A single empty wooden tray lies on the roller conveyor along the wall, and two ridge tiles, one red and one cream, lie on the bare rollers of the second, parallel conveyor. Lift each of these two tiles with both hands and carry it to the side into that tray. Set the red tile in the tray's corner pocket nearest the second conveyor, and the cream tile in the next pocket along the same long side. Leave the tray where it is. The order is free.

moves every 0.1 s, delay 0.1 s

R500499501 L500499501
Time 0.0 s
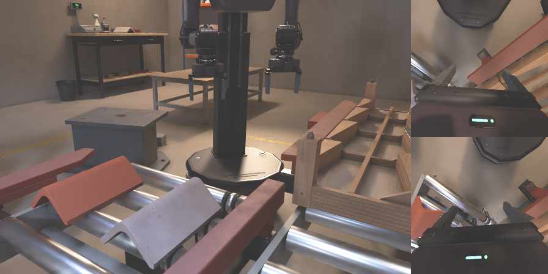C518 R502562548500600500598500520110e484508637 L575559566500600500598500520110e601509653

R498500498498499500500 L498498497498501500500
R494500494496498500500 L496495491496502500500
R488501488493496501500 L492490482493505500500
R482501482489494502500 L487486472489508499500
R477501477487493503500 L483482466487509499500
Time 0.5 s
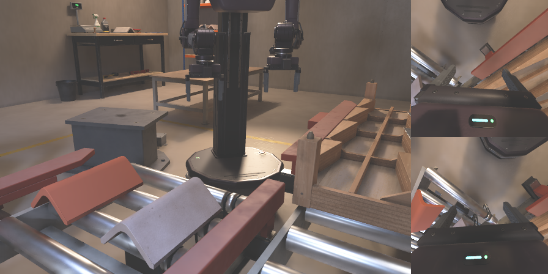C518 R498562544499600492597503525110e484508638 L572556560500600492599501515110e602510650

R474499475485492503500 L482479465486510499500
R473496476484492504500 L480477465485510499500
R474494477484492505500 L480476467484510498500
R473492478485491506500 L480475469484511498500
R473490479485491507500 L480474471485511498500
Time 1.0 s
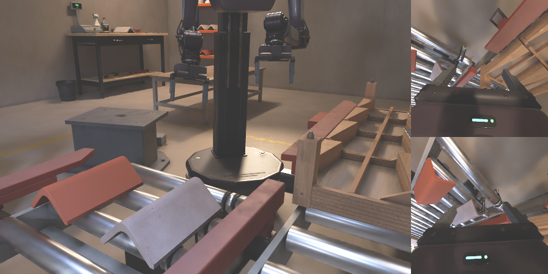C518 R484561531494593464591520536110e480507641 L561544541498594465600500495110e606509639

R474488481485491507500 L479474473485511498500
R474487482486492507500 L479474475485511498500
R475486484486492508500 L479473477485511497500
R476484485486492509500 L479472478486511497500
R476482487486492509500 L479473480486511497500
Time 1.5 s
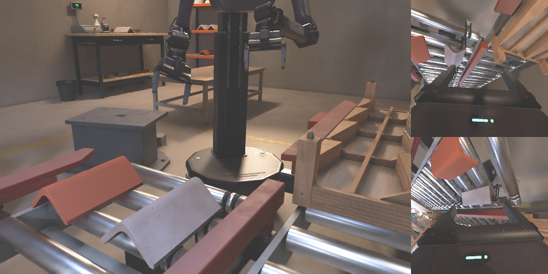C518 R469555521489579440579543542110e471505644 L549530526492580441596491475110e612505626

R476480488486492510500 L478473483485511496500
R477479490487492510500 L479473485485511496500
R479478491487493510500 L479473487486511496500
R480477492487493511500 L479474489486511496500
R480476494488493512500 L479475490486511495500
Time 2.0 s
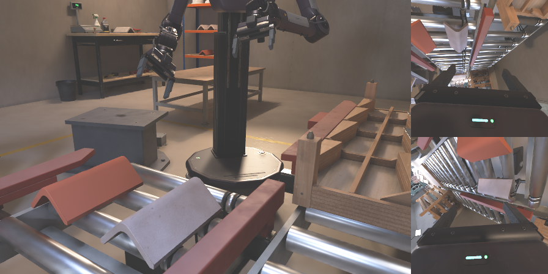C518 R456544515486559421562568539110e460500648 L536515517483563424588475460110e617498612

R481475496488493511500 L480476492486511495500
R482474497487493511500 L480476493486511495500
R483474499487494512500 L481477495486511495500
R484474500488494513500 L481478497486511494500
R485473502488494513500e492492507 L482479498486511494500
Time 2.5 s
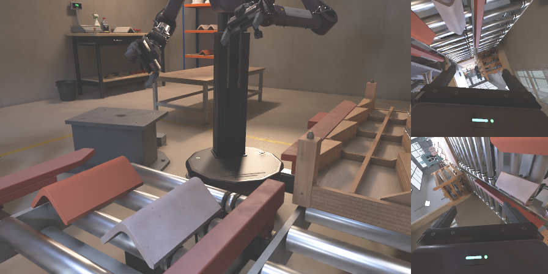C518 R445530513486536408539588528110e453495652 L525503513471543414575455452110e620490601

R486472503488494512500e493492507 L482480499486511494500
R487471504488495512500 L483482501487510494500
R488471506488495513500 L484483502487510493500
R490473507489495512500 L486485503486511493500
R492474507490496511500 L487486504486511493500
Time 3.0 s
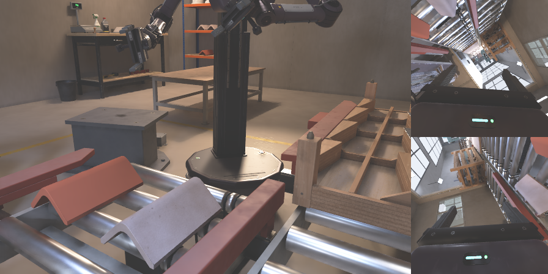C518 R438516514489515402516598513110e448489657 L516494513459526413560436452110e621483594

R494478507491497510500 L488487504487510493500e503487490
R496485505493497507500 L489488505487510492500
R498492503 L490490506487510492500
R500496502499500501462 L491492506487510492466
L493493506487510492500
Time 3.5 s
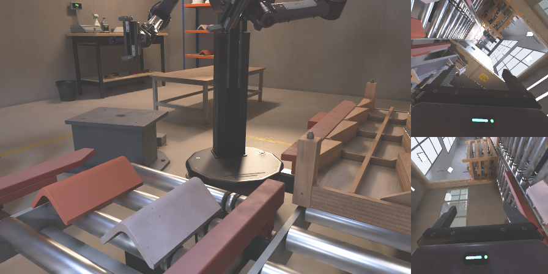C518 R435507517494500400500600500110e446486660 L508487515443509418539416463110e623476590

L495494507488510492500
L497495507488510491500
L498496507487510491500
R500499501 L500498507487510491500
L502499506488510491500e509483496
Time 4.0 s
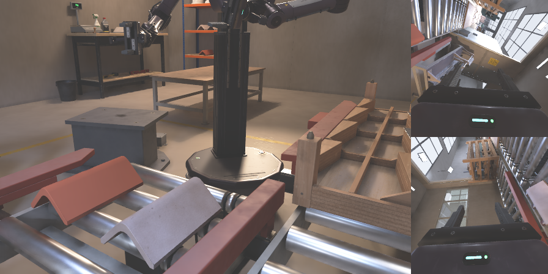C518 R435507517494500400500600500072e446486660 L506485518429501430519404480077e627470587

L504499505488510491500
L506500505489509491500
L506501505491507493500
L505500504494505495500
L503500503497503497500
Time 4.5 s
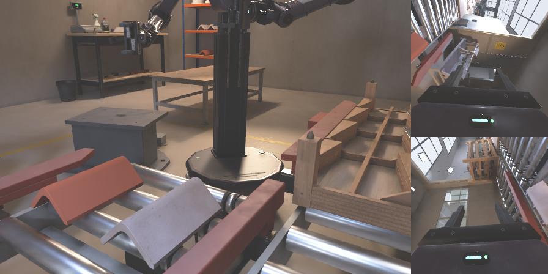C518 R435507517494500400500600500072e446486660 L508485520419499442502400498076e632463586

hold
hold
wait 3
R501498502 L501498502
hold
hold
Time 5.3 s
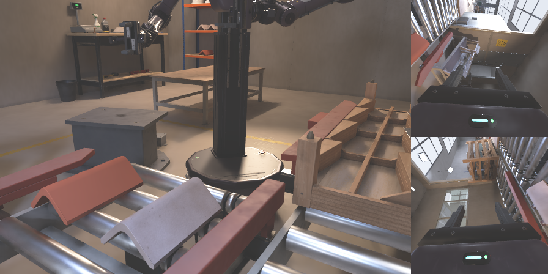C518 R435507517494500400500600500072e446486660 L508485521418500443500400500076e633461586

hold
R501500501 L501500501
R501502501e500504499 L501502501e499502499
R501505501e500508499 L501506501e499506499
R501508501e499511499 L501509501e500510499
R501511501e499514499 L500512501e500513499
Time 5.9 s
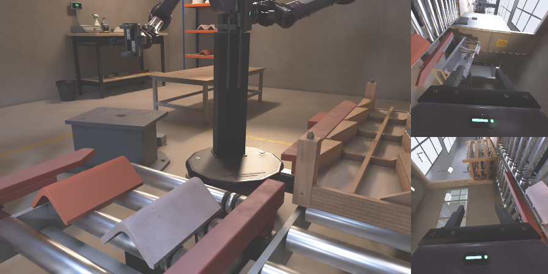C518 R435509517494500400500600500072e446487660 L509487521418500443500400500076e633462586

R500515501e500517499 L500515501e500516500
R500518501e500519499 L501517501e500519500
R501520501e500521499 L501520502e500521500
R501523501e500522498 L501523502e499523500
R501524501e501522498 L501524501e498523500
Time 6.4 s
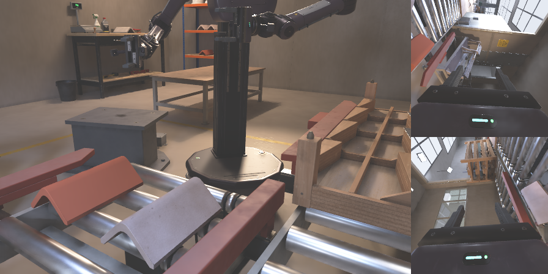C518 R435519517494500400500600500072e446497660 L509497521418500443500400500076e633472586

R501521501e500521498 L500521501e499521500
R500519501e500521499 L500520502e499521500
R500519502e500521499 L501519502e499520500
R500519502e500520499 L501519501e499520500
R501517501e499519499 L501518501e499519499
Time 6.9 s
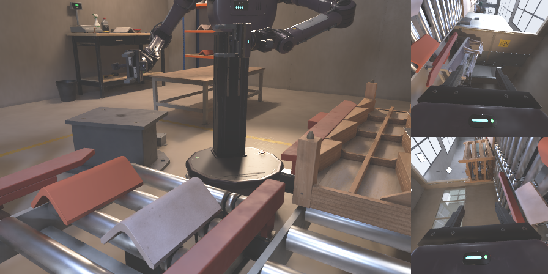C518 R435532517494500400500600500072e447508660 L509510521418500443500400500076e633484586

R501518500e499520498 L500519501e499519499
R500518501e500520499 L500518501e499519499
R500517501e500520499 L501518501e500519500
R501518501e500520499 L501519501e500520500
R501519501e499520499 L501519501e500520500
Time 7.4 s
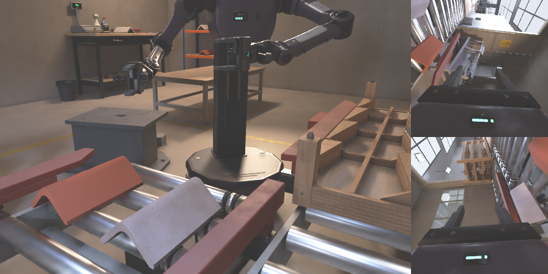C518 R435542517494500400500600500072e446519660 L509520521418500443500400500076e633495586

R501519501e499520499 L500518501e500520500
R500518501e500520499 L500518501e500520500
R500517501e500520499 L501518501e500519500
R501517501e500520499 L501518501e500519500
R501518501e500520499 L501518501e500519500
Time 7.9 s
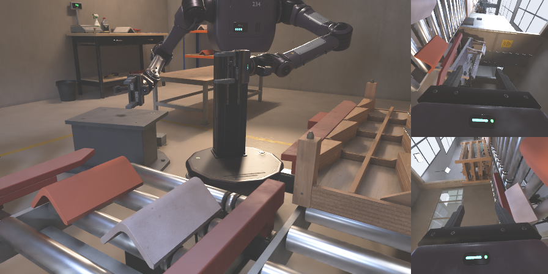C518 R435553517494500400500600500072e446530660 L509531521418500443500400500076e633506586

R500519501e500520499 L500518501e499519500
R500518501e499520499 L500518501e499519500
R501520501e500521499 L501520501e499521500
R501520501e500521499 L501520501e500521500
R501518501e499521499 L501519501e500520500
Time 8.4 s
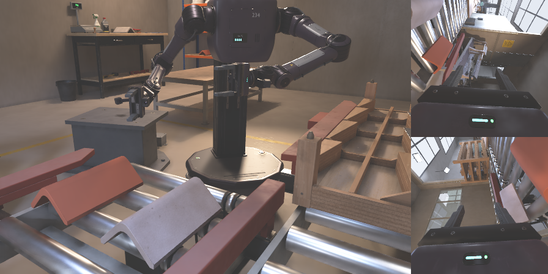C518 R435564517494500400500600500072e446541660 L509542521418500443500400500076e633517586

R500519501e499521499 L500519501e500520499
R500520501e500522498 L500521501e499521500
R500519500e500521499 L501520501e500521500
R501519500e500521499 L501519501e500521500
R501519501e500521499 L501519501e500520500
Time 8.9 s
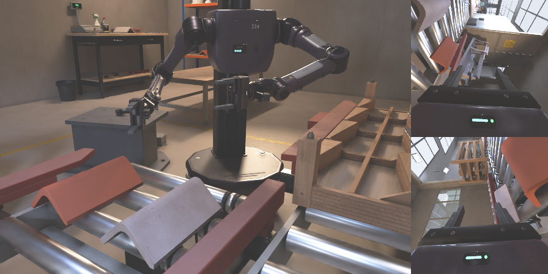C518 R435576517494500400500600500072e446552660 L509554521418500443500400500076e633528586

R500519501e500521499 L500520501e499520500
R500519501e499520499 L500519501e499520500
R501519501e499520499 L500519501e500520500
R501519501e500521499 L501519501e500520500
R500519501e500521499 L501519501e500520500
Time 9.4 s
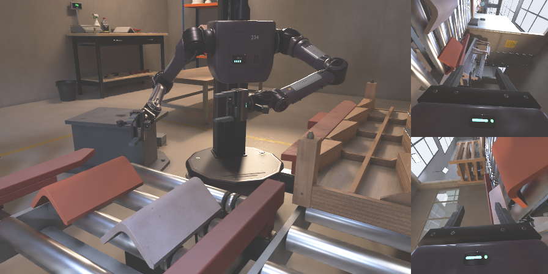C518 R435587517494500400500600500072e446564660 L509565521418500443500400500076e633539586

R500518501e500521499 L501519501e500520500
R500520501e500521499 L500520501e499521500
R501519500e500521499 L500519501e499521500
R501519500e499520499 L500519501e500520500
R500517501e499520499 L501518500e500519500
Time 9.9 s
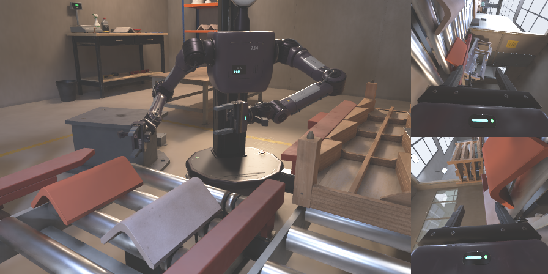C518 R435598517494500400500600500072e446575660 L509576521418500443500400500076e633551586

R500515501e499519500 L501515500e501518499
R500512501e499518500 L501512501e501516499
R501509501e499513500 L500509501e500512499
R501505501e500507499 L500505501e499507500
R500502500e500503499 L500502501e499503500
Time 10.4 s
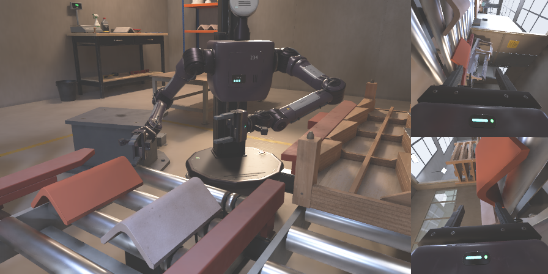C518 R435606517494500400500600500072e446585660 L509584521418500443500400500076e633560586

hold
hold
R500500500
R498502496 L501500500
R495504490
R489504481
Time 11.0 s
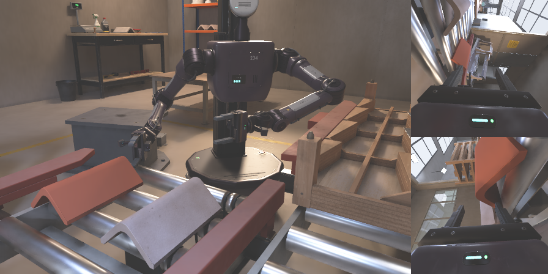C518 R434607517494500400500600500072e446586659 L509584521418500443500400500076e633560586

R485503475500500500460
R487501478500500500460
R491499486500500500460
R496499494
R499499499500500500460
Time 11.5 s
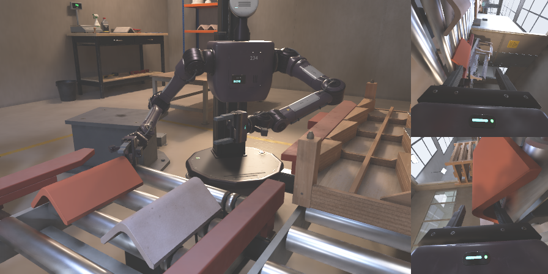C518 R428608506494500400500600500060e442589648 L509584521418500443500400500076e633560586

R500499500500500500460
R500499500500500500468
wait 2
L500499501
R501499501
R504499502
R508499504500501500500
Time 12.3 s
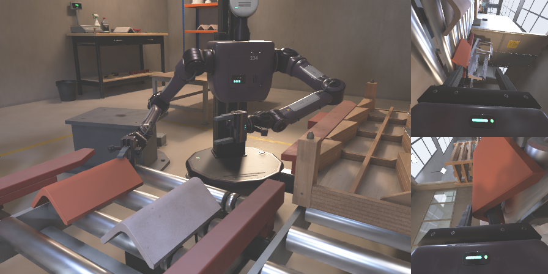C518 R427608505494500400500600500032e442589648 L509584521418500443500400500076e633561586

R517498508500502500500
R525498512
R532497516500500500500
R536496517499501499500
R537496516499501499500
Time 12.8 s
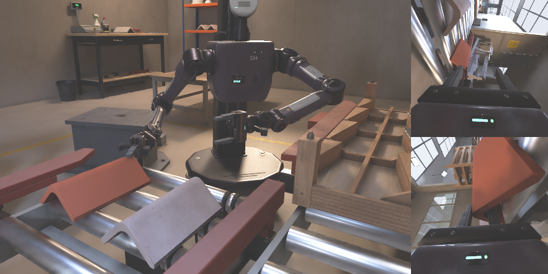C518 R435608509489501401499600501032e447590653 L508584521418500443500400500076e633560586

R538496516499501499500
R537496517499500499500
R537496517499500499500
R538496516499500499500
R538496516498500499500
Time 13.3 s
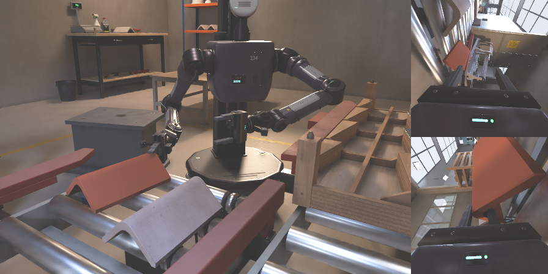C518 R453608517482501402499600501032e458593660 L509584521418500443500400500076e633560586

R538497517498500499500
R536497516498501499500
R532498514499500499500
R529498512498500499500
R522499509
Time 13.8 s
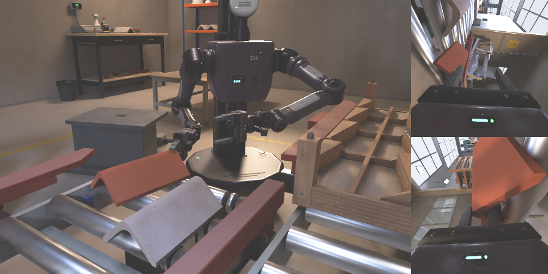C518 R470608525476501403499600501032e470595665 L509584521418500443500400500076e633560586

R516499506499498499540
R510499504
hold
hold
hold
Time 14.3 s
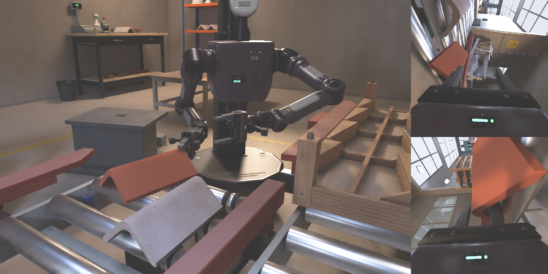C518 R477608527477501403499600501049e473594666 L509584521418500443500400500076e633561586

R500499501 L500499501
R501499501
R505499505
R509499510
R517499518
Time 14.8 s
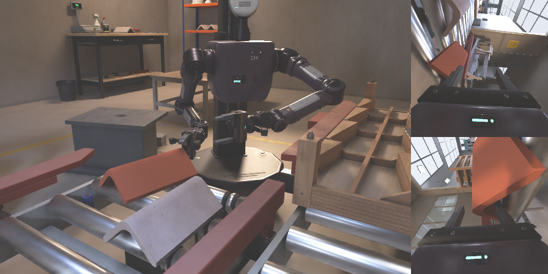C518 R478608528477500403500600500072e473594667 L509584521418500443500400500076e633561586

R520498526 L500500501
R507494531499495500500 L495501504
R490490533499489500500 L489503509
R477486529500486500500 L480507516
R472484521500485500500e470452522 L474511521
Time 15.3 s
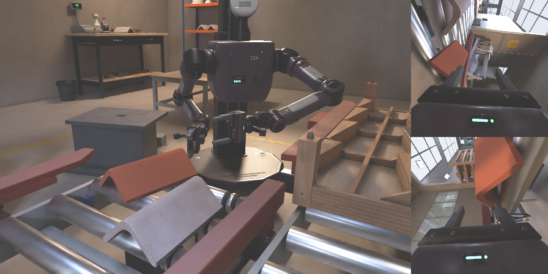C518 R482606542485500401500600500072e468582678 L506585523418500443500400500076e632562585

R471484509500487500500e509471523 L472514521
R471485500500489500500e518490514 L472518520
R470486492500490500500e505503500 L473522518
R469486481500491500500e496517488 L477528514
R468485473500493501500e493529478 L482530510
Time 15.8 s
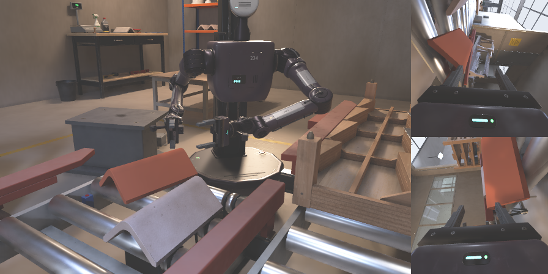C518 R466598546509500400500600500072e464569686 L492594534418500443500400500076e619571585

R468484470501494501500e487531472 L489524505
R469484471501494501500e475521469 L495515502
R472486473500494501500 L499506501
R477488477500495500500
R484490484500497500500
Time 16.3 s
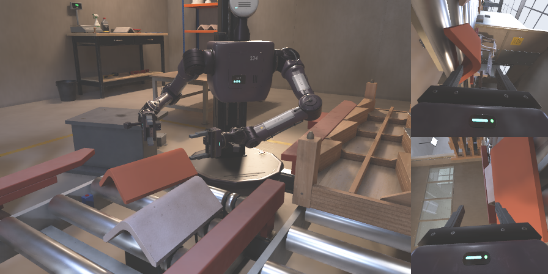C518 R448590531522501402499600501072e453581672 L486606536418500443500400500076e612578587

R490493491500498500500
hold
hold
hold
hold
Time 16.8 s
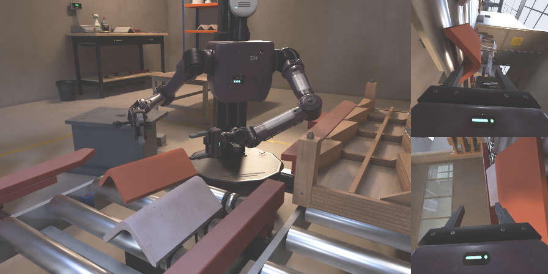C518 R443588526526501403499600501072e447581667 L486606537418500443500400500076e612578587

L495501496
L488503491500501500500
L478504484500502500500
L471505478
L467503477500501500500
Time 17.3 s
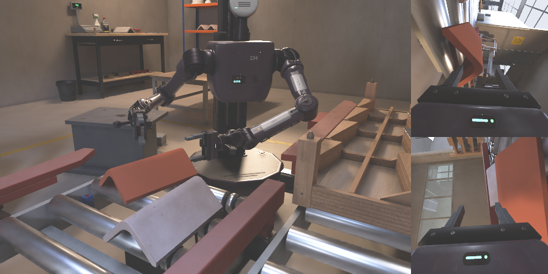C518 R443588526525501403499600501072e447581667 L480607532417500444500400500076e606578587

L469500479500501500460
L476499484500500499460e468496499
L485499490500500499460e478495499
L494499496
R500499500 L499499499
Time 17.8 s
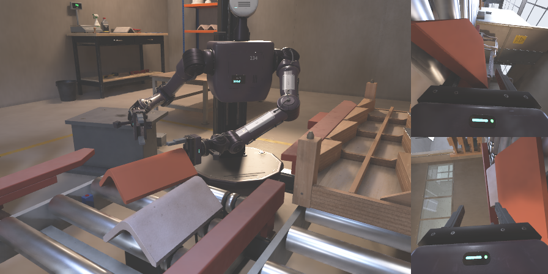C518 R443588526525501403499600501072e447581667 L465608523416500445500400500075e588578587

L500499500500500501460
L500498501500500501460
L501498501499500500468
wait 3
L501497500501500501500
L503495499503500503500
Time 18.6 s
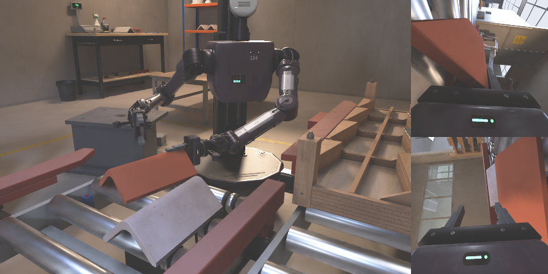C518 R443588526525501403499600501072e447581667 L465608522416500445501400499031e587578587

L505491496506500506500
L507486493510500511500
L509483491513499514500
L510483489513498515500
L511484489513499516500
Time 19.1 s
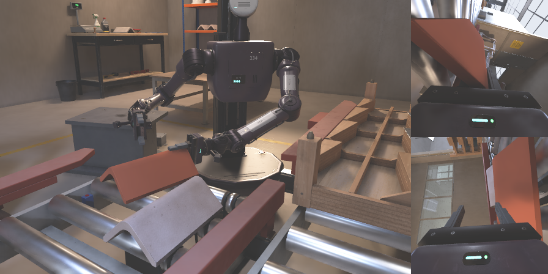C518 R443588526525501403499600501072e447581667 L468605520416499446510401487031e590579587

L511485488514499516500
L512487488514499516500
L512489487514499515500
L513491487514499515500
R501500500 L513492487513499515500
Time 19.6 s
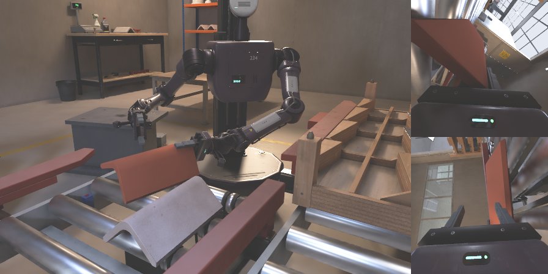C518 R443588526525501403499600501072e447581667 L473599513417493444532413464031e593581589

R502503495 L512494489512499514500
R503507488500501500500 L510496490511498512500
R504512477500502501500 L508497493508498509500
R506515466500502500500 L505498496505498507500
R509512461 L503499498503499504500
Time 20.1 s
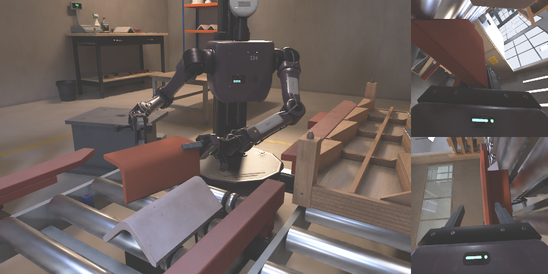C518 R444591520524502403499600501072e446584661 L479597507419489442548430447031e594584591

R510506462500501500460
R508502471500501501460
R505499482500501501460
R502499492
hold
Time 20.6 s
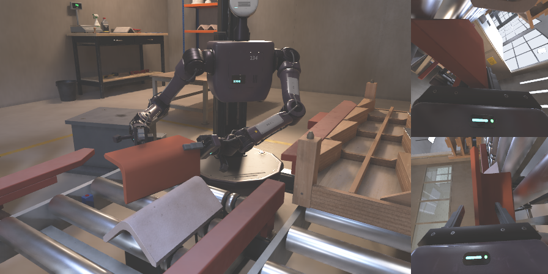C518 R448595502523501403499600501072e443590645 L479597507420488442549432446031e594584591

R500498501500500500460
R501498501500500500460
R501499501500500500468
hold
hold
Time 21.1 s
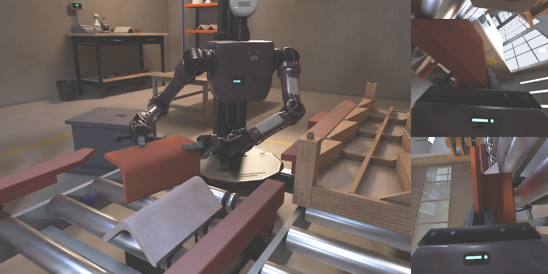C518 R448595501522502403498600501018e442590645 L479597507420488442549432446031e594584591

hold
R501491501 L501491500e501498498
R501481501 L501481500e504495495
R500463501 L500463501e509491492
R500449502 L500449502e509488491
R501454502495499499500 L501454501e505490493
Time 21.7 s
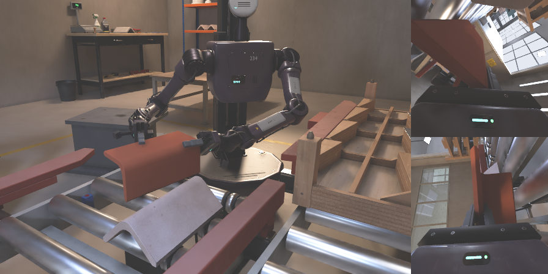C518 R448590501522505403498600505018e440589645 L479592507420491441549434444031e598582589

R501469501 L501469500e502493495
R500482501 L500482500e499497497
Le497499499
L501494501
hold
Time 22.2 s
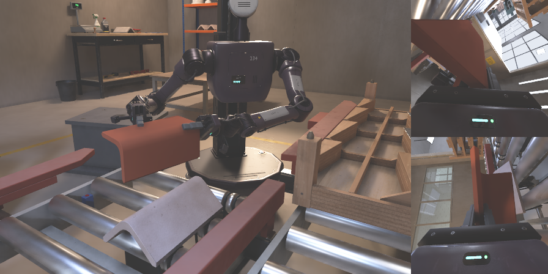C518 R447577501522504403498600503018e438587644 L479579507420490441549433445031e600579586

R502494501 L502494501
R506489501 L506489501
R512483500 L512482501498499502500
R523475499497497500500 L523474501498497502500
R534470497497496500500 L533470501498496503500
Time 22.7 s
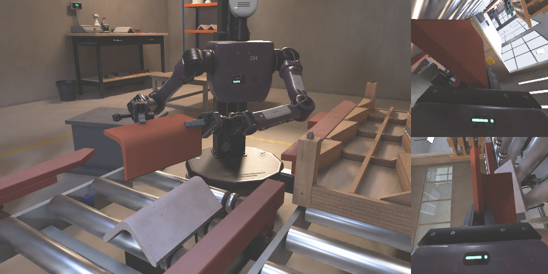C518 R450574501523503403499600503018e437587643 L482576507420490441550433445031e603578586

R542467496497495500500 L541467500498496503500
R545467496497495499500 L544466500498496502500e534491504
R545467496497495499500 L544466500498496502500e534489505
R545466496497494499500 L544466500498495502500e532491508
R546467496497494500500 L544466500498495502500e530491510
